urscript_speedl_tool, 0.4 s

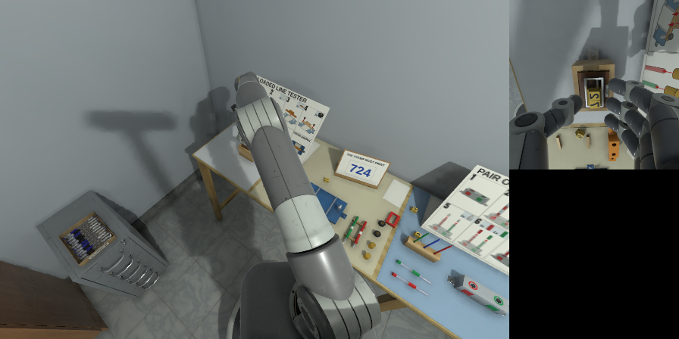R -22 733 749, 2 100 -1, 69 0 73, 32, tips 0 -28 175, 30 28 178, 0 27 178, -30 28 178. Base. Camera 845, 0 79 61, 100 0 0

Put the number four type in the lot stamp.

speedl(in_tool([-0.168, 0.032, -0.043, -0.01, 0.01, -0.11]), a=5)
rq_move(200)
set_thumb([0.000, 0.000, 0.000])
set_index([0.000, 0.000, 0.000])
set_middle([0.000, 0.000, 0.000])
set_ring([0.000, 0.000, 0.000])
set_base([0.000, 0.000, 0.000])
